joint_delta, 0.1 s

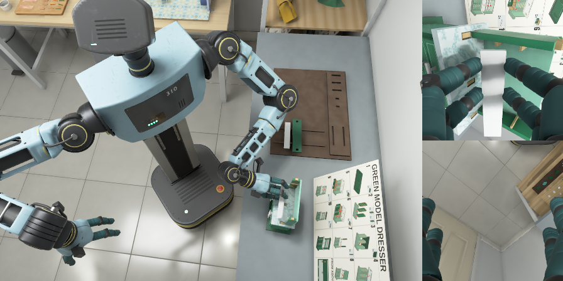R joints 46 103 -26 132 -70 99 125, 315 -357 437, 0 0 -100, 0 100 0, 112, tips 19 -66 131, 19 66 131, -19 66 131, -19 -66 131. L joints 39 33 -83 106 -8 -109 -67, 460 206 177, 59 59 -55, 40 38 84, 19, tips 19 18 130, 19 -17 131, -19 -17 131, -19 18 131. Torso joints 863. Base. Camera 605 -94 1261, -38 17 -91, 55 83 -7

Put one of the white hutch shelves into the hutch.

R500501499499500499498500i500500500m500500500 L502504501496500512498485t500491497i500516494m500516494r500484495 B500500500
